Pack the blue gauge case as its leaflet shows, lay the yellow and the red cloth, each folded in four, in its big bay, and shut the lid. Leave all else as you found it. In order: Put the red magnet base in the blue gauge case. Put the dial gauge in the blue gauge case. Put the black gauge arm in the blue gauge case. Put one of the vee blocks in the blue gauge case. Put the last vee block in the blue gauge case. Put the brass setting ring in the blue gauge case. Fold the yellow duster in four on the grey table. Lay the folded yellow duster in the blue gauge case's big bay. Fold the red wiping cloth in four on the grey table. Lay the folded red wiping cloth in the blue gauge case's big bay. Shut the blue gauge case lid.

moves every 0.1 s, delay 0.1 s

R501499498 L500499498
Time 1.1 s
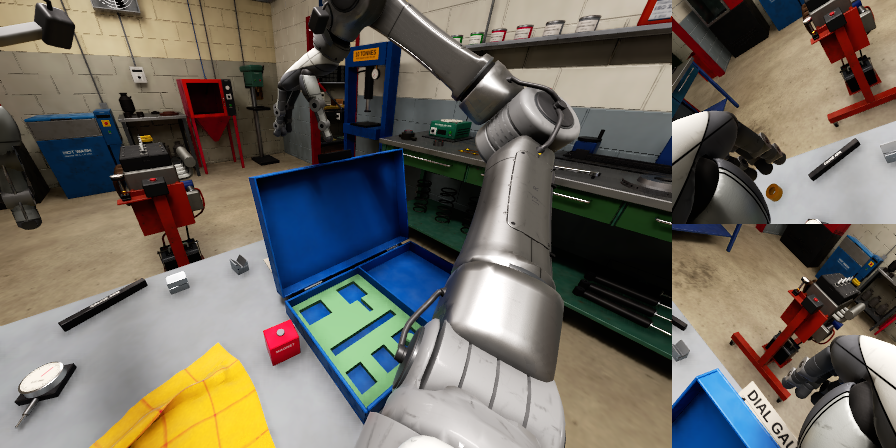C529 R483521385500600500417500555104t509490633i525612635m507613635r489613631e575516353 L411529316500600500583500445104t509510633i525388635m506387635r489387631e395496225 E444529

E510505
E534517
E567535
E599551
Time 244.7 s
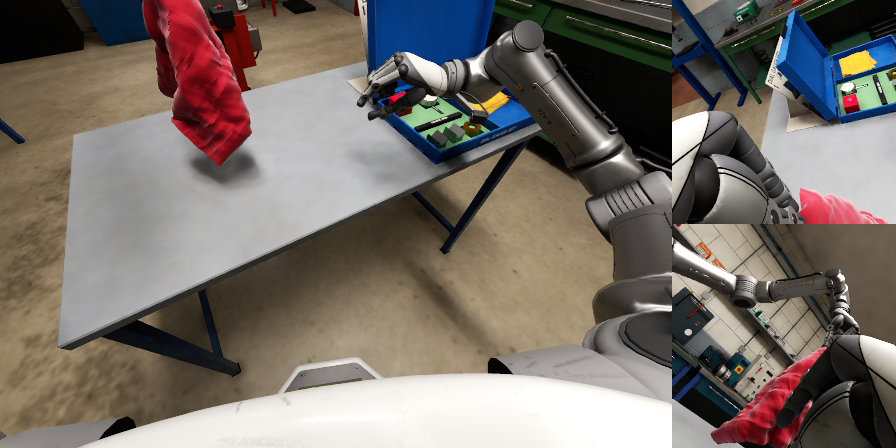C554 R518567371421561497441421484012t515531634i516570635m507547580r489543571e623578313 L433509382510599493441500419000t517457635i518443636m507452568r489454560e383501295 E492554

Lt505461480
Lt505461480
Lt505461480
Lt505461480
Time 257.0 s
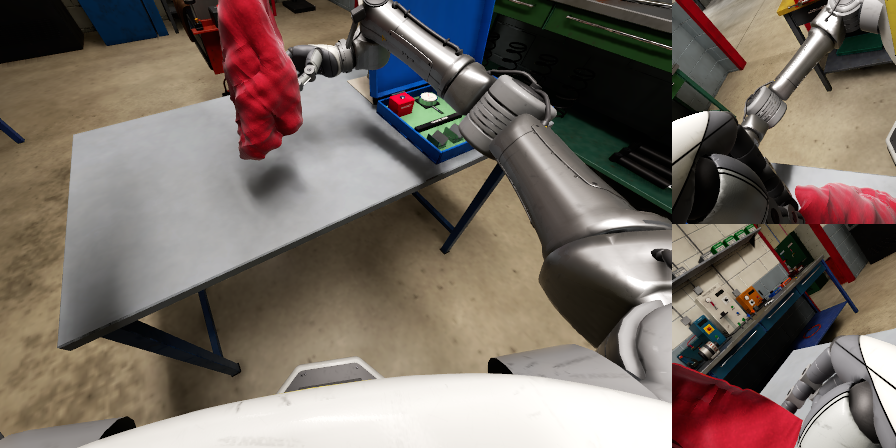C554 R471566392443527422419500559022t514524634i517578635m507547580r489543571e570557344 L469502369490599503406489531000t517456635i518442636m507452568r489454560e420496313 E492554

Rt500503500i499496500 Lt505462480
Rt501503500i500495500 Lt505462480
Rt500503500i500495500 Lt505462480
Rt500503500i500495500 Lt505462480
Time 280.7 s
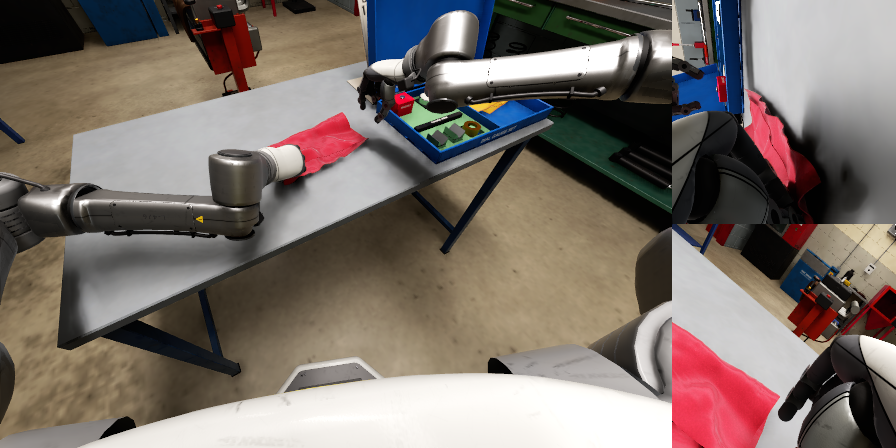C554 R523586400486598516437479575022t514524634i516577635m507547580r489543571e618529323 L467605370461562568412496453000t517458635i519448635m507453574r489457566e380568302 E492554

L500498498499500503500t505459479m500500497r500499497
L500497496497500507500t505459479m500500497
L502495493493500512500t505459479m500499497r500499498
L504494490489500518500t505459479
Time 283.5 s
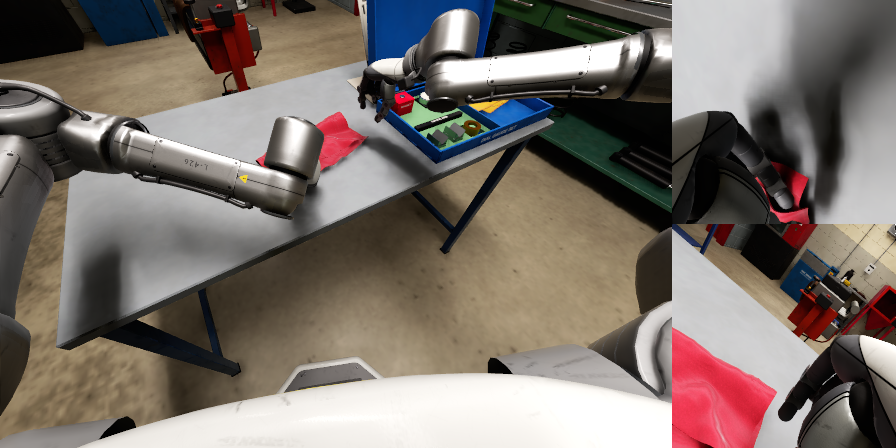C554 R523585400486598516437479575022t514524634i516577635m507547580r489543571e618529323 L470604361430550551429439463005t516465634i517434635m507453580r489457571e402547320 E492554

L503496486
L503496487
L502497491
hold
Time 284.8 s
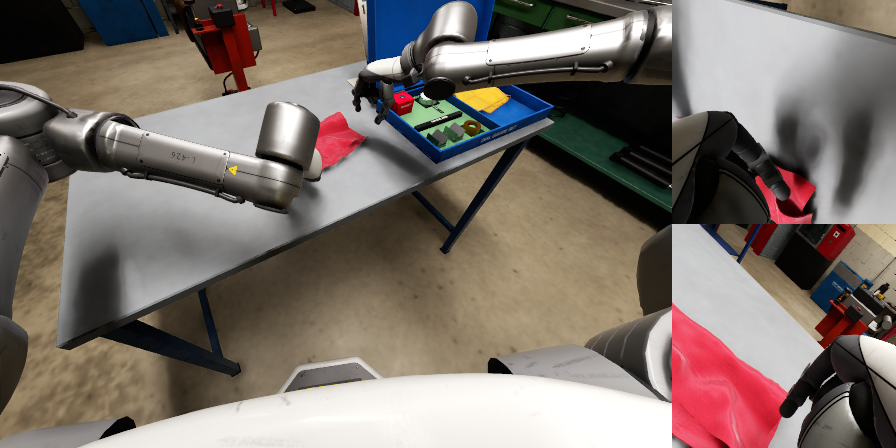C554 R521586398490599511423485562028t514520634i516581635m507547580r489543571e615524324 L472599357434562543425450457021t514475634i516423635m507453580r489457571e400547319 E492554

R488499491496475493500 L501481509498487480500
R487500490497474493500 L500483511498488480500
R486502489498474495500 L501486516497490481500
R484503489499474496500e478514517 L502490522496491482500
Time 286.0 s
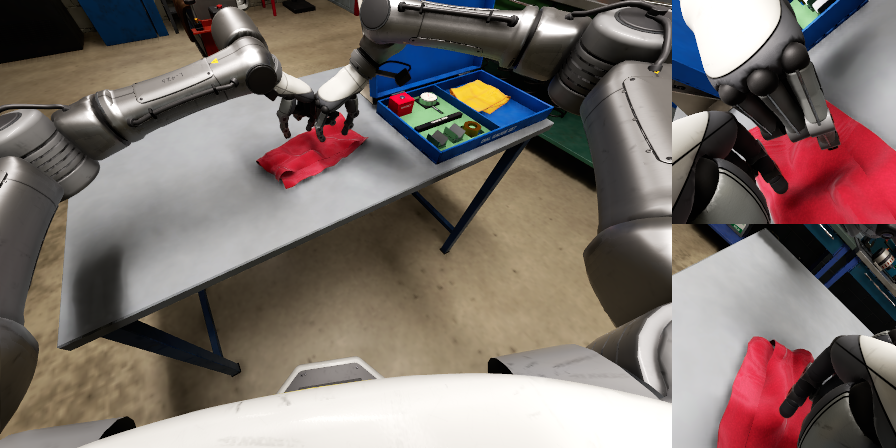C554 R499594387492599512411499454028t514520634i516581635m507547580r489543571e591534339 L478594395490599504421494439028t514480634i516418635m507453580r489457571e399556317 E492554

R489503494503487500500 L503502522498500493500
R493502495502492500500 L501501513499500496500
R497500497 L501500505
R499499499500499500500
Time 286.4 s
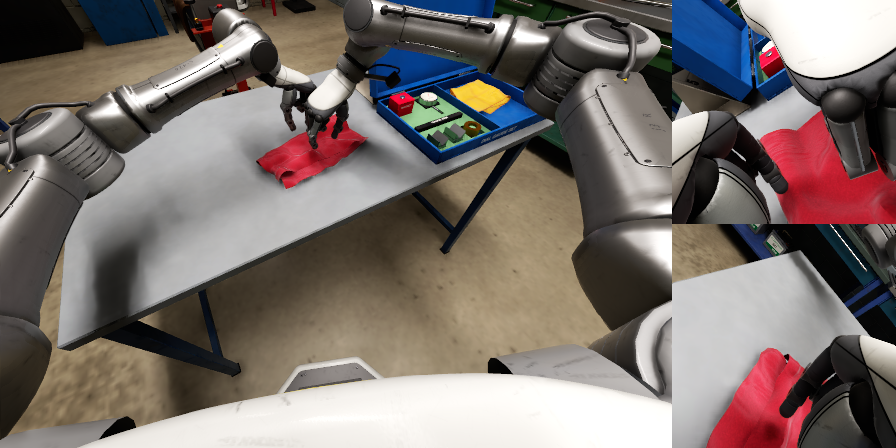C554 R495596385490598514421501439028t514520634i516581635m507547580r489543571e585538341 L479595404500600500421500439028t514480634i516418635m507453580r489457571e406557320 E492554

hold
hold
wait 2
R499503499 L498503499
R497507499 L497508499
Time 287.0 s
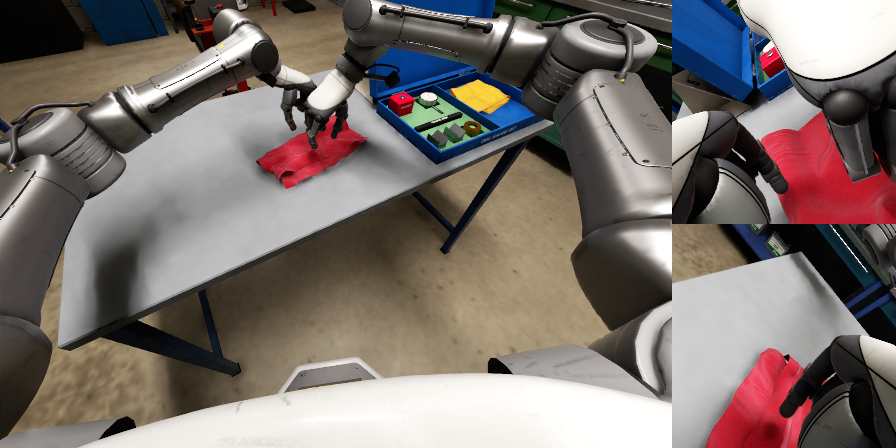C554 R495596385490599514421500439028t514520634i516581635m507547580r489543571e585538341 L480595404500600500421500439028t514480634i516418635m507453580r489457571e406557320 E492554

R495513499 L495514500500500499500
R494517499e490509504 L494517500
R494517500 L494517499500499500500
R495515500500499501500 L495515499
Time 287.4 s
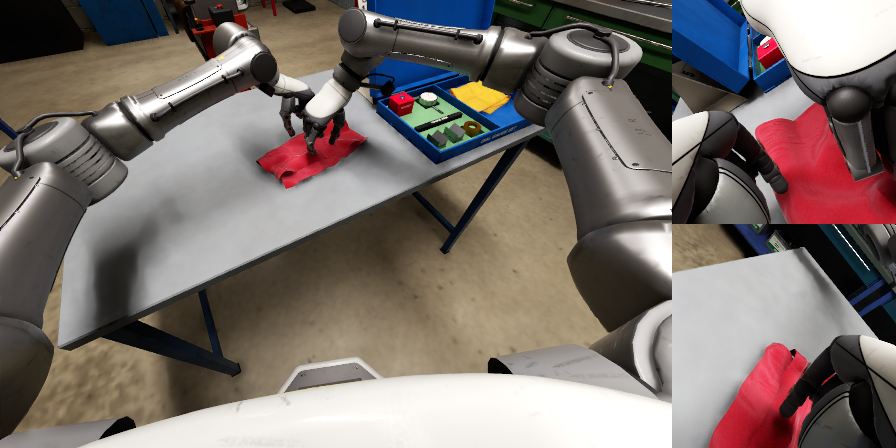C554 R493601385490599514421500439028t514520634i516581635m507547580r489543571e583541342 L478601404501600500421501439028t514480634i516418635m507453580r489457571e405561319 E492554

R497512499 L497512499500500500500
R499510498500500500500 L499510499
R500506499 L500507498
R500504499 L500504498
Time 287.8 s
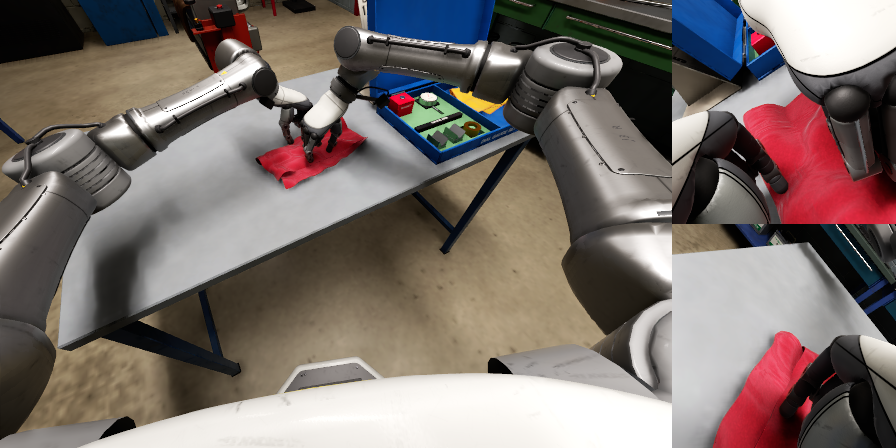C554 R491607385489599513422500438028t514520634i516581635m507547580r489543571e581545342 L476607404500600500421500438028t514480634i516418635m507453580r489457571e405564318 E492554

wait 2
Lt500502500
Ri500501501
Rt500502501i499500501 L500503499t500498500i500501500
Rt501505500i500496500 Lt501495500i501504500
Rt501505500i500494500
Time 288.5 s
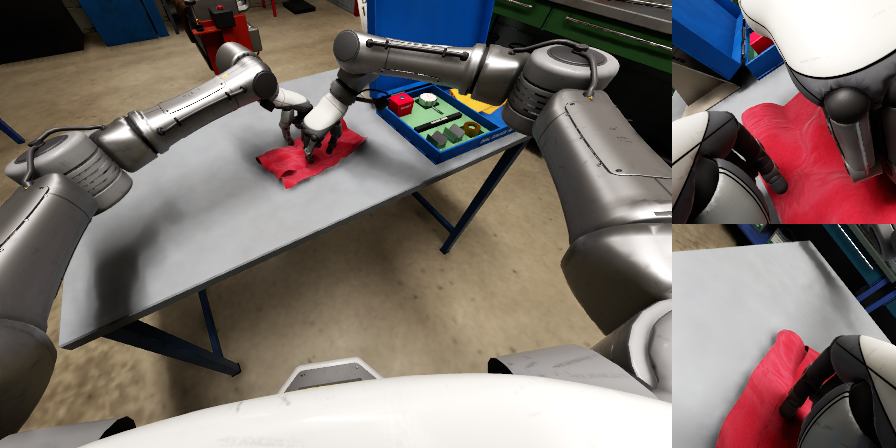C554 R491608386489598513422500438028t514520634i516581636m507547580r489543571e581545343 L476608405501600500421501438028t514479634i516418635m507453580r489457571e405565319 E492554

Rt501506500i500494500 Lt501495500i500504500
Ri500494500 Lt501496500i500504500
Rt501505500i500493500 Lt501496500i500504500
Rt501505500i500493500 Lt501496500i500504500
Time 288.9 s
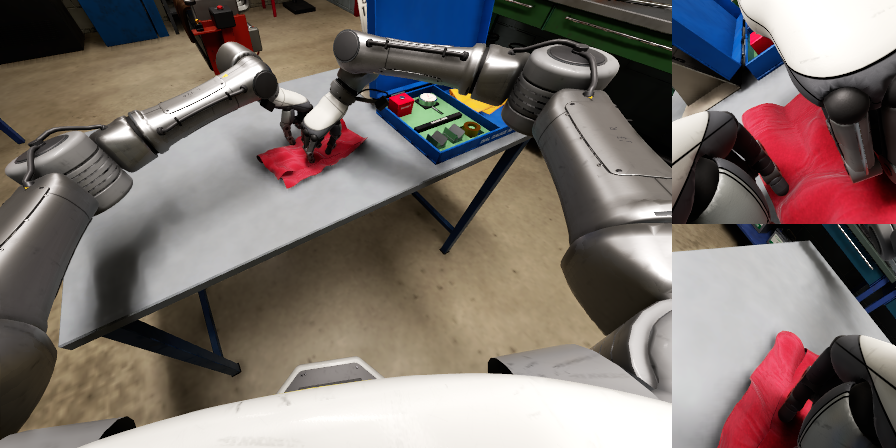C554 R491608386489598514422500438022t514524634i516576636m507547580r489543571e581545343 L477608405501600500421501438022t514475634i516421635m507453580r489457571e405565319 E492554

Rt501506500i501492500 Lt501496500i500505500
Rt501506500i501491500 Lt501496500
Rt501506499i501491499 Lt501496500i501505500
Rt501506500i501491499 Lt501496500i501505500
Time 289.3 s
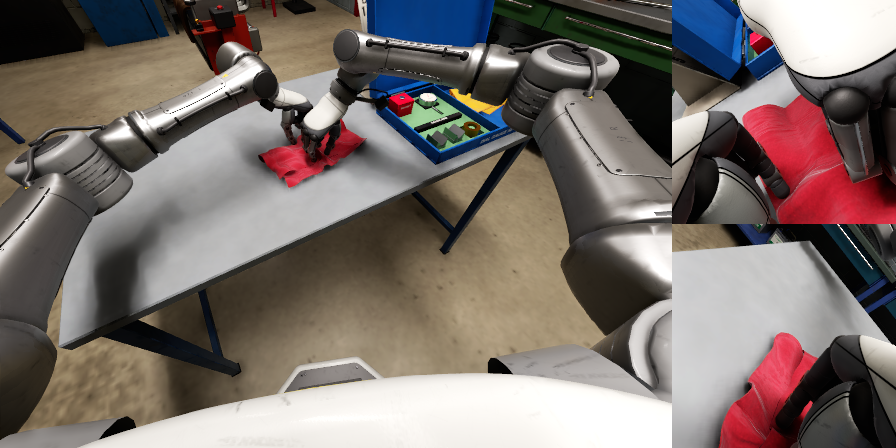C554 R491608386489598514421500438014t515528635i516570637m507547580r489543571e581545343 L477608405501600500421501438017t515471634i516424635m507453580r489457571e405565319 E492554

Rt501505500i501492499 Lt501496500i500505500
Rt501505500i501494500 Lt501496500i500505500
Rt501506500i501494500 Lt501496500i500505500
Rt501507500i501494500 Lt501496500i501506500
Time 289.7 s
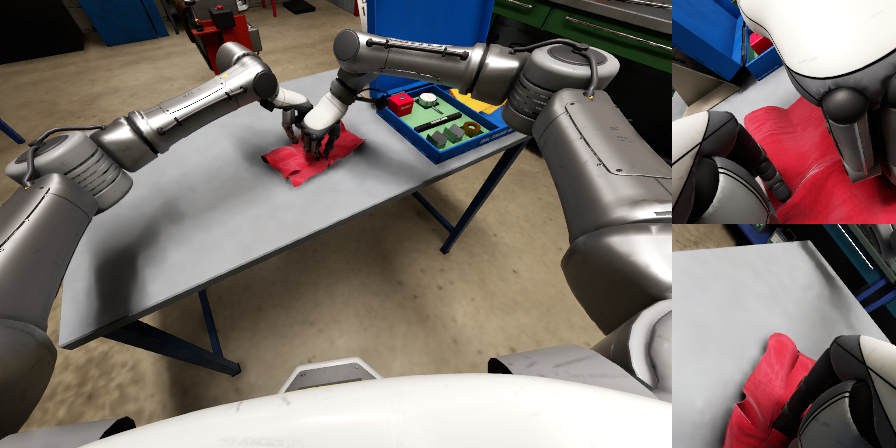C554 R491608386489598514421500438005t515532635i517561636m507547580r489543571e581545343 L477608405501600501421501438010t516467634i516427636m507453580r489457571e405565319 E492554

Rt501507499i501493498 Lt501496500i501506500
Rt501504499i501497499 Lt501496500i501507500
Rt502519494i502485494m500500498r500500498 Lt501496500i501507500
Rt504533487i505472486m500500496r500500497 Lt501496500i500502499
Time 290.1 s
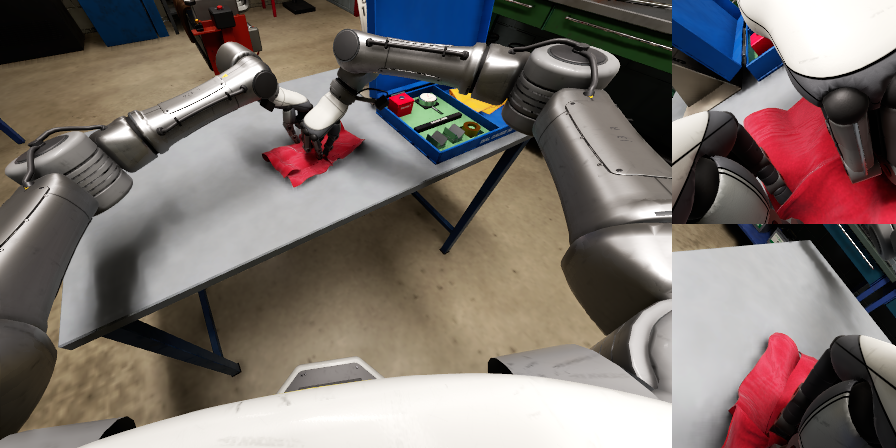C554 R491608386489598514421500438000t516534635i518554635m507547580r489543571e581545343 L477608405501600501421501438003t516462634i517432636m507453580r489457571e405565319 E492554

Rt506543481i508465479r500500497 Lt501495500
Rt506542481m500500497r500500497 Lt501495500
Rt505542481m500500497r500500497 Lt501495500
Rt505542481m500500497r500500497 Lt501495500
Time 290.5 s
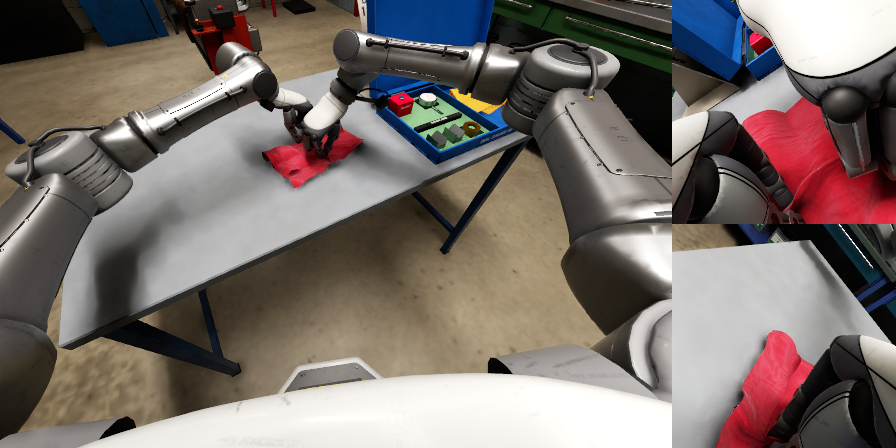C554 R491608386489598514421500438000t516536635i519551634m507547576r489543568e581545343 L477608405501600500421501438000t517457635i517434635m507453580r489457571e405565319 E492554

Rt505542481m500500497r500501497 Lt501494500
Rt506542481i508466479m500500497r500501497 Lt501493497i501506498
Rt506542480m500500497r500501497 Lt502479491i503520493m500500497r500499497
Rt506542480m500500497r500501497 Lt504468483i506532486r500500497
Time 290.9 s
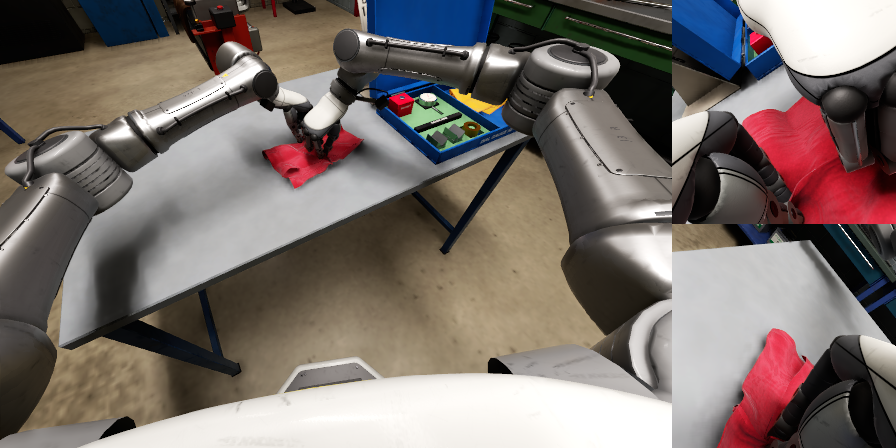C554 R491607386489598514421500438000t516536635i519552634m507547572r489544564e581545343 L476608405500600500421501438000t518453635i517434635m507453580r489457571e405565319 E492554

Rt506542480m500501497 Lt505465481i507534483m500500496r500500497
Rt506542480r500501499 Lt505465481m500500497r500500497
Rt506542480r500501499 Lt505465481m500500497r500500497
Rt506542480m500501499 Lt505465481m500500497r500500497
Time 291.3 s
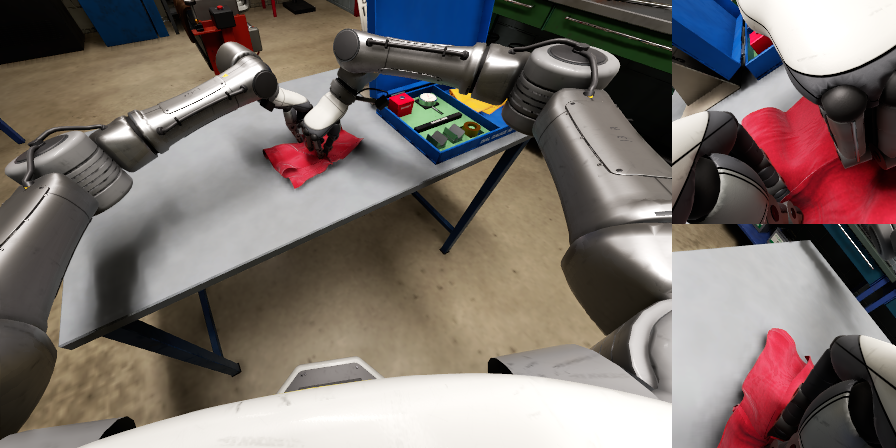C554 R491607386489598514421500438000t516536635i519552634m507548568r489545561e581545343 L476608405501600500421501438000t518452634i517436635m507453576r489457567e405565319 E492554

Rt506542480 Lt505465481m500500497r500499497
R500502499t506542480 L500501500t505465481m500500497r500499497
R500497499t506542480 L500496500t505465481m500500497r500499497
R500491499t506542480 L500490499t505465481m500500497e501493502
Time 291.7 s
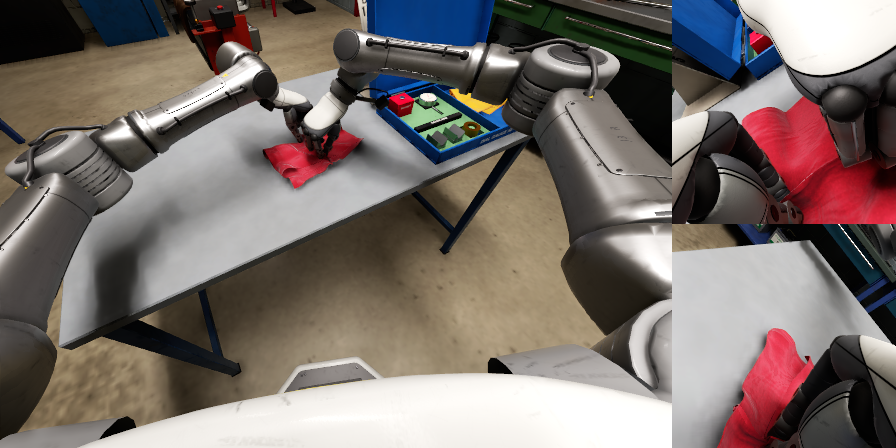C554 R491607386489598514421500438000t516536635i519552634m507549567r489546560e581545343 L476608405500600500421500438000t518452634i517436635m507452572r489456563e405565319 E492554

R500482498t506542480 L500480498t505465481m500500497r500499498e500487503
R500474497t506542480e498485500 L500473498t505465481m500499497
R500476497t506542480i508465478 L500475498t505465481r500498499
R500482499t506542480 L500483498t505465481
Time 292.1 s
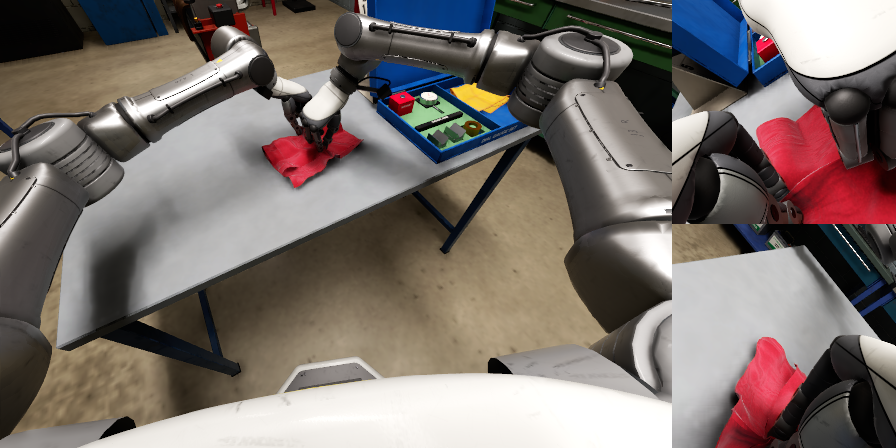C554 R491600385489599513421500438000t516536635i519552634m507549567r489546560e582540342 L477600404500600500421500438000t518452634i517436635m507452568r489455561e404559319 E492554

R500491500t506542480 L500492499t505465481
Rt506542480 L500497500t505465481
Rt506542480 Lt505465481
Rt506542480 Lt505465481
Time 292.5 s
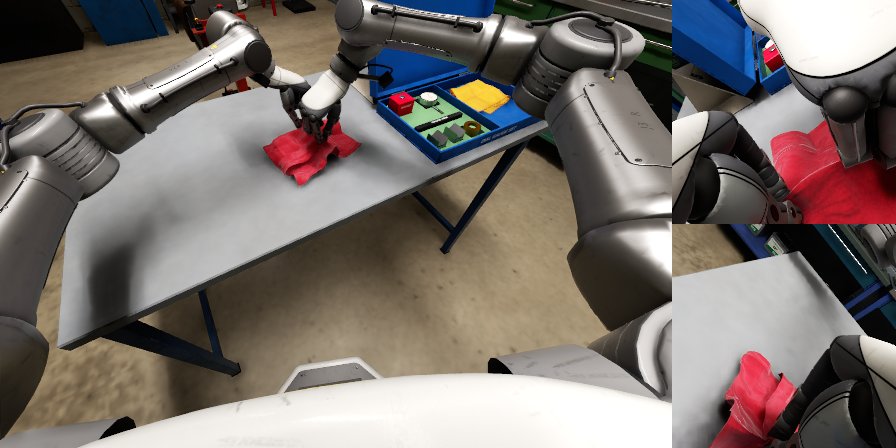C554 R491596385489599513421500438000t516536635i519552634m507549567r489546560e581538342 L476596404500600500421500438000t518452634i517436635m507451567r489453560e404557319 E492554

Rt506542480 Lt505465481
Rt506542480 Lt505465481
Rt506542480 Lt505465481
R501500498t506542480 Lt505465481
Rt506542480 Lt505465481
Rt506542480 Lt505465481
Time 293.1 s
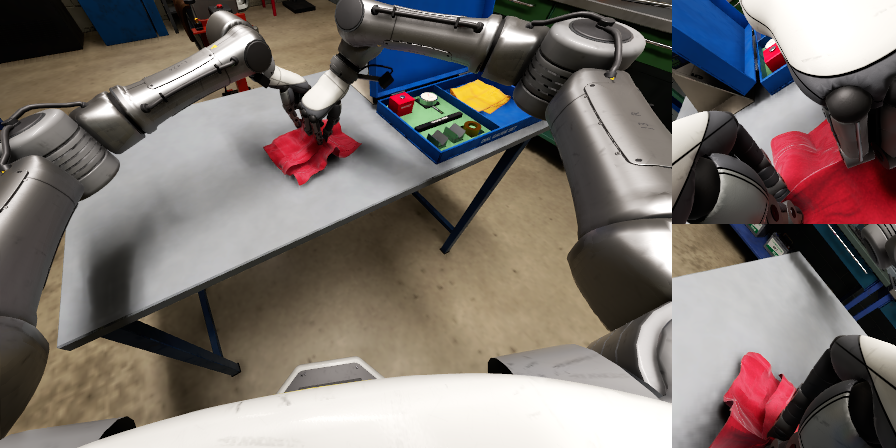C554 R492596385489599513421500438000t516536635i519552634m507549567r489546560e582538342 L476596404500600500421500438000t518452634i517436635m507451567r489453560e404557319 E492554

Rt506542480 Lt505465481
Rt506542480 Lt505465481
R500496499t506542480 L500495499t505465481
R500489499t506542480 L500489499t505465481
R500478499t506542480 L500478498t505465481
R500467498t506542480 L500466498t505465481
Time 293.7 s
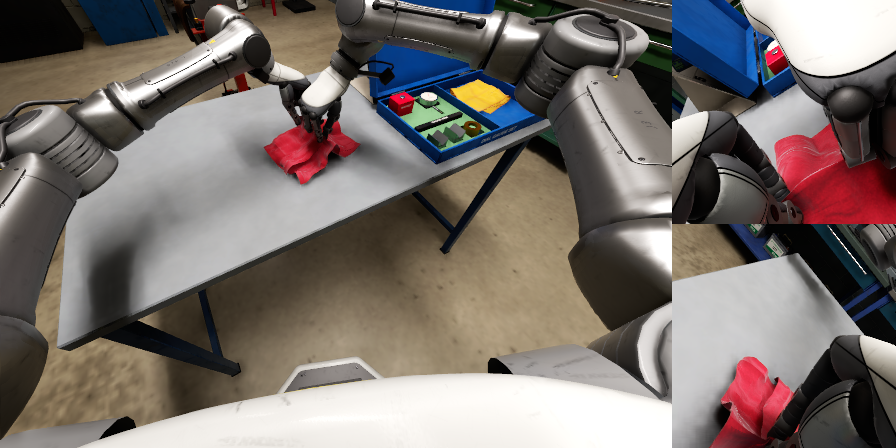C554 R492593385489599513421500438000t516536635i519552634m507549567r489546560e582537342 L476593404500600500421500438000t518452634i517436635m507451567r489453560e404556319 E492554

R500459498t506542480e495481499 L500458498t505465481
R500454499t506542480e492476499 L500455499t505465481
R499454499t506542480 L500454499t505465481
R499456499t506542480 L499455499t505465481
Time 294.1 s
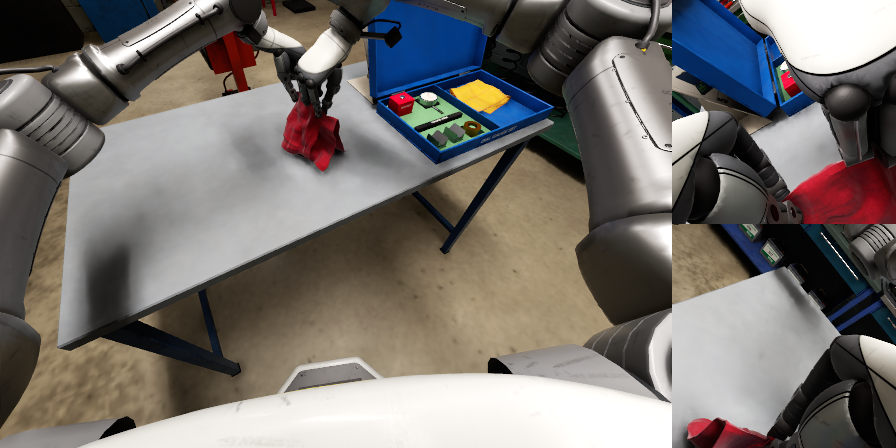C554 R492575385489598514421500438000t516536635i519552635m507549567r489546560e581529341 L477575404500600500421500438000t518452634i517436635m507451567r489453560e405547321 E492554

R500464498t506542480 L500463499t505465481
R500474499t506542480 L500473499t505465481
R500486499t506542480 L500485499t505465481
Rt506542480 Lt505465481
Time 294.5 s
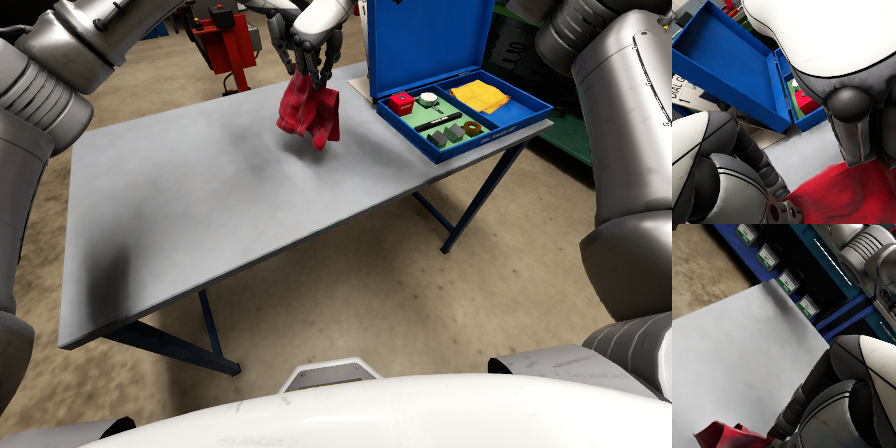C554 R492562385489599513421500438000t516536635i519552635m507549567r489546560e580522340 L476562404500600500421500438000t518452634i517436635m507451567r489453560e408538322 E492554

Rt506542480 Lt505465481
Rt506542480 Lt505465481
R500499498t506542480 L500499498t505465481
Rt506542480 Lt505465481
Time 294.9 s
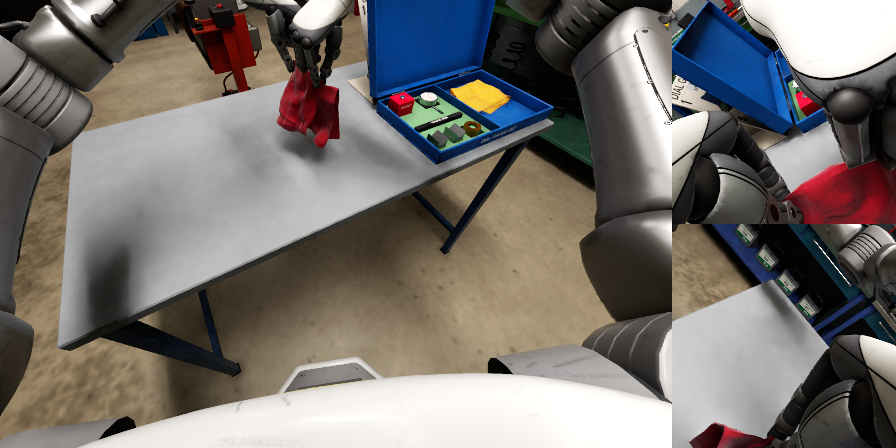C554 R491561385489599513421500438000t516537635i519552635m507549567r489546560e579521340 L476561404500600500421500438000t518452634i517436635m507451567r489453560e408538322 E492554

Rt506542480 Lt505465481
Rt506542480 L500499498t505465481
Rt506542480 Lt505465481
Rt506542480 Lt505465481
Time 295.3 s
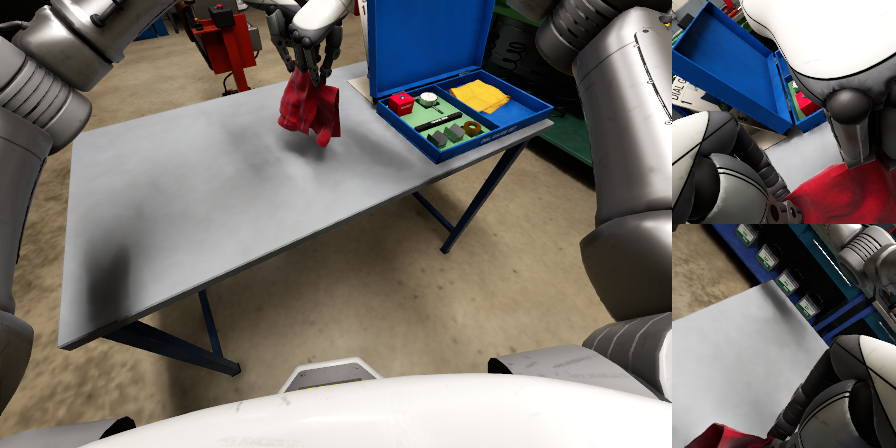C554 R491561385489599513421500438000t516537635i519552635m507549567r489546560e579521340 L477561404500600500421500438000t518452634i517436635m507451567r489453560e408538322 E492554

Rt506542480 Lt505465481
Rt506542480 Lt505465481
Rt506542480 Lt505465481
Rt506542480 Lt505465481
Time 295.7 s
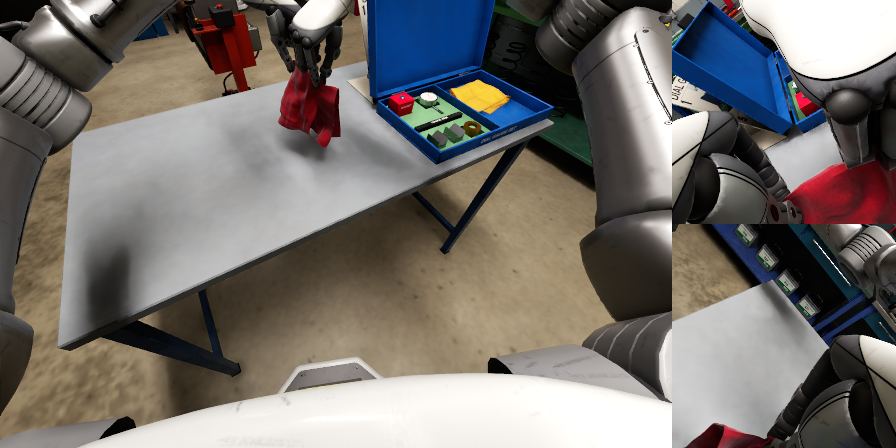C554 R491561385489599513421500438000t516537635i519552635m507549567r489546560e579521340 L477561404500600500421500438000t518452634i517436635m507451567r489453560e408538322 E492554

Rt506542480 Lt505465481
Rt506542480 Lt505465481
Rt506542480 Lt505465481
Rt506542480 Lt505465481
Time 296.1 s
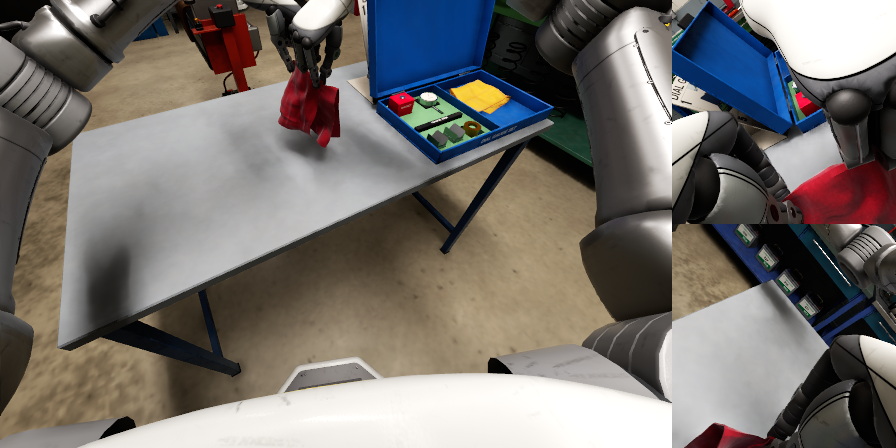C554 R491561385489599513421500438000t516537635i519552635m507549567r489546560e579521340 L477561404500600500421500438000t518452634i517436635m507451567r489453560e408538322 E492554

Rt506542480 Lt505465481
Rt506542480 Lt505465481
Rt506542480 Lt505465481
Rt506542480 Lt505465481
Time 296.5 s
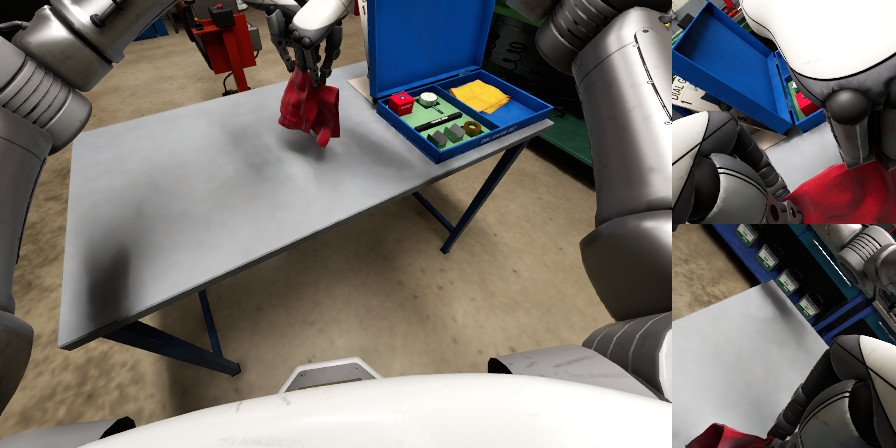C554 R491561385489599513421500438000t516537635i519552635m507549567r489546560e579521340 L477561404500600500421500438000t518452634i517436635m507451567r489453560e408538322 E492554

Rt506542480 Lt505465481
Rt506542480 Lt505465481
Rt506542480 Lt505465481
Rt506542480 Lt505465481
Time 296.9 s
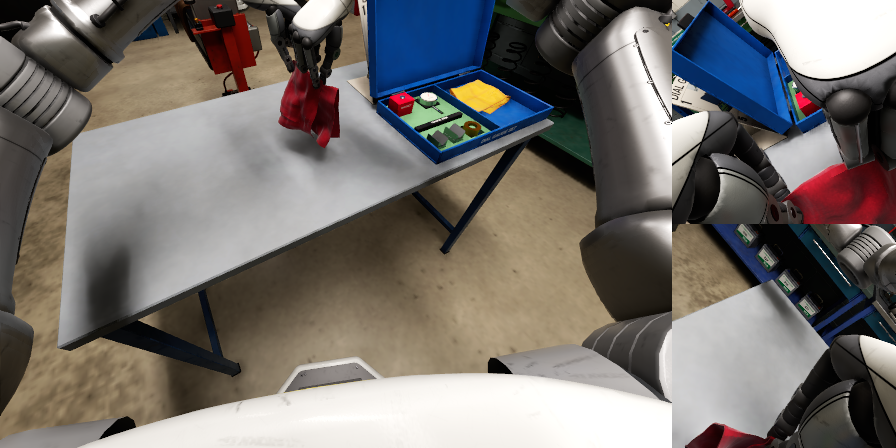C554 R491561385489599513421500438000t516537635i519552635m507549567r489546560e579521340 L477561404500600500421500438000t518452634i517436635m507451567r489453560e408538322 E492554

Rt506542480 Lt505465481
Rt506542480 Lt505465481 B502497499
Rt506542480 Lt505465481 B506490498
Rt506542480 Lt505465481 B510482497
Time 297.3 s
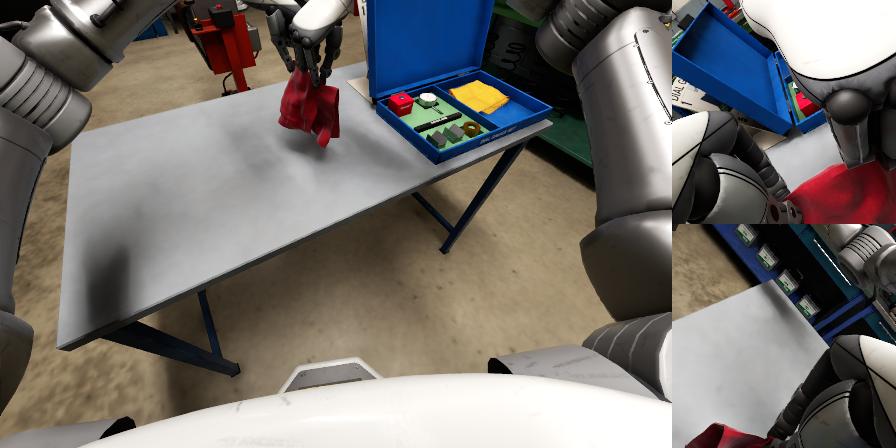C554 R492561385490599513421500438000t516537635i519552635m507549567r489546560e579521340 L477561404501600500421500438000t518452634i517436635m507451567r489453560e408538322 E492554

Rt506542480 Lt505465481 B514474495
Rt506542480 Lt505465481 B518467493
Rt506542480 Lt505465481 B522460493
Rt506542480 Lt505465481 B526455492
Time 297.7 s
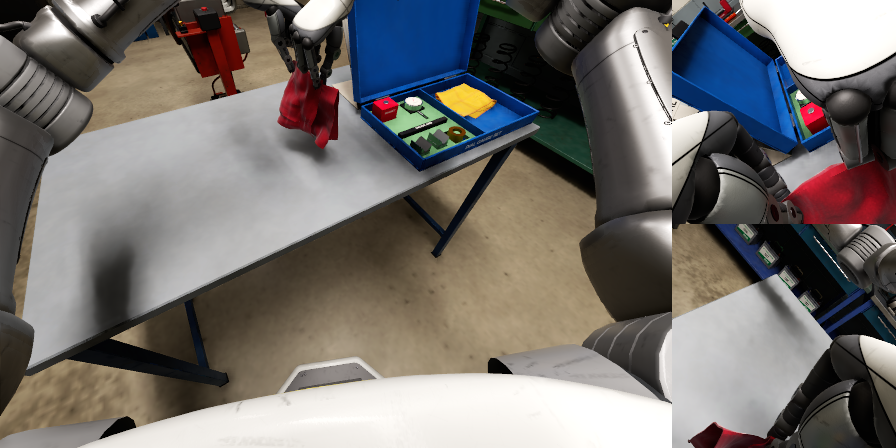C554 R492561385489599513421500438000t516537635i519552635m507549567r489546560e577521339 L477561404501600500421500438000t518452634i517436635m507451567r489453560e406538320 E492554

R501499499t506542480 Lt505466481 B528450490
Rt506542480 Lt505465481 B530445489
Rt506542480 Lt505465481 B532442489
Rt506542480 Lt505466481 B534440488
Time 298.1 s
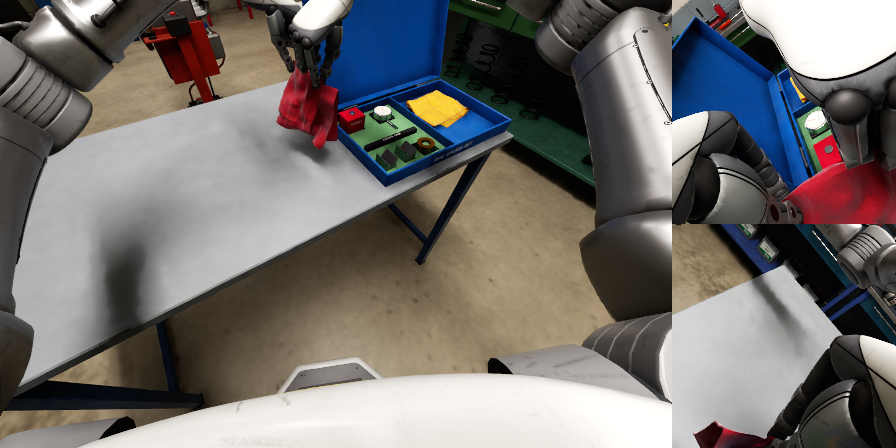C554 R492561385490599513421500438000t516537635i519552635m507549567r489546560e576521338 L477561404501600500421500438000t518452634i517436635m507451567r489453560e405538319 E492554

Rt506542480 Lt505466481 B534439488
Rt506542480 Lt505466481 B533439488
Rt506542480 Lt505466481 B533440489
Rt506542480 Lt505466481 B532442489
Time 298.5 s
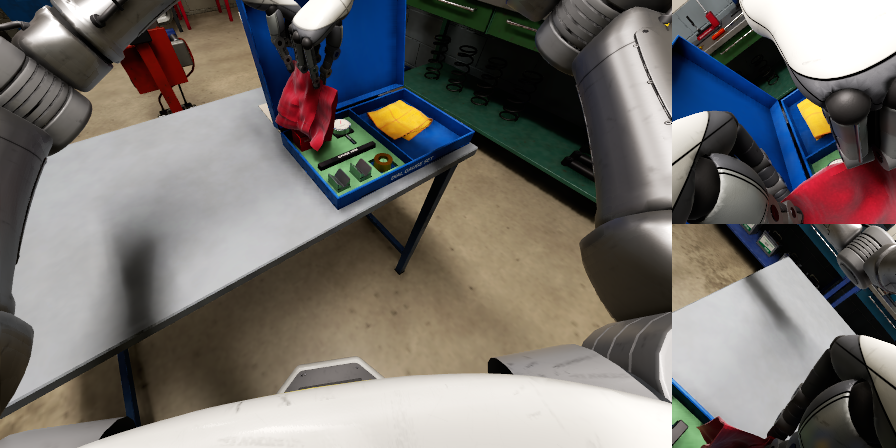C554 R492561385489599513421500438000t516537635i519552635m507549567r489546560e576521338 L477561404500600500421500438000t518452634i517436635m507451567r489453560e404538319 E492554

Rt506542480 Lt504466481 B531445489
Rt506542480 Lt504466481 B529449490
Rt506542480 Lt504466481 B526454491
Rt506542480 Lt504466481 B522459492
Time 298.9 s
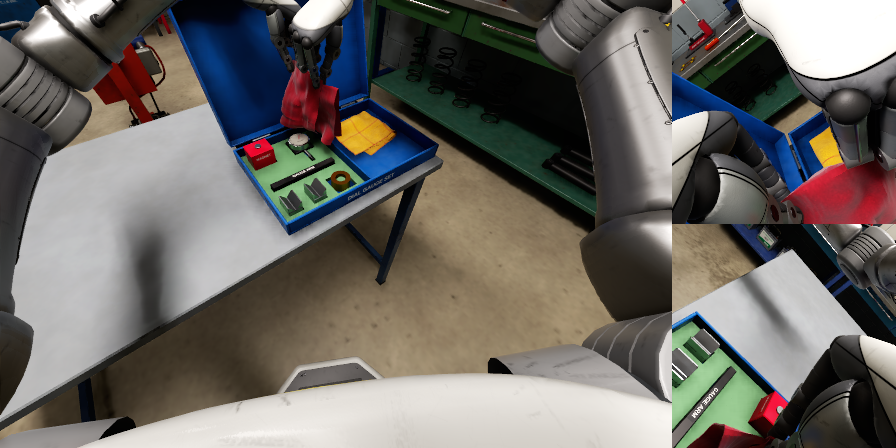C554 R491561385489599513421500438000t516537635i519552635m507549567r489546560e576521338 L476561404500600500421500438000t518452634i517436635m507451567r489453560e405538319 E492554

Rt506542480 Lt504466481 B519465493
Rt506542480 Lt504466481 B515473495
Rt506542480 Lt504466481 B511480496
Rt506542480 Lt504466481 B507488497
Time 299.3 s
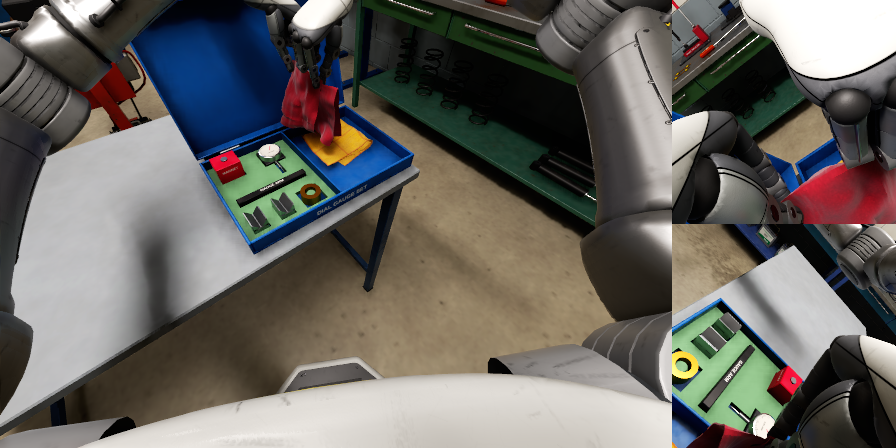C554 R491561385489599513421499438000t516537635i519552635m507549567r489546560e577521339 L476561404500600500421500438000t518452634i517436635m507451567r489453560e406537320 E492554

Rt506542480 Lt504466481
Rt506542480 Lt504466481
Rt506542480 Lt504466481
Rt506542480 Lt504466481
